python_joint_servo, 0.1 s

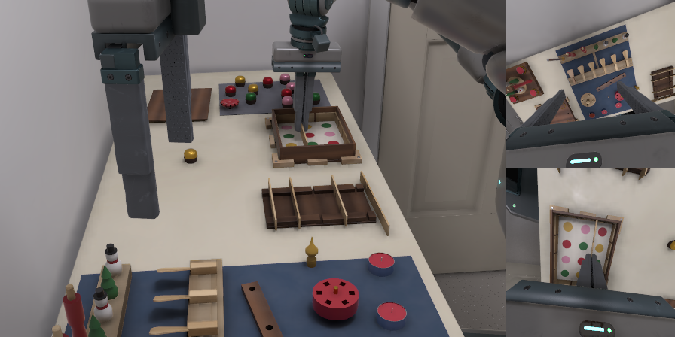R joints 128 49 -112 123 112 -82 -31, 487 -236 40, 5 1 -100, 98 18 6, 2. L joints 151 36 -138 63 132 -108 13, 583 432 303, 0 0 -100, 0 -100 0, 128. Torso joints 391. Base. Camera 438 910 563, 11 -87 -48, -99 -12 -3
right.servo_j([2.237, 0.850, -1.947, 2.149, 1.958, -1.435, -0.548])
right.gripper.move(0.002)
left.servo_j([2.630, 0.637, -2.408, 1.098, 2.296, -1.877, 0.221])
left.gripper.move(0.128)
torso.move(0.391)
base.move(0.000, 0.000, 0.000)

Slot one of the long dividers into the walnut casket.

right.servo_j([2.227, 0.824, -1.970, 2.112, 1.988, -1.444, -0.574])
right.gripper.move(0.000)
left.servo_j([2.629, 0.636, -2.408, 1.098, 2.297, -1.877, 0.221])
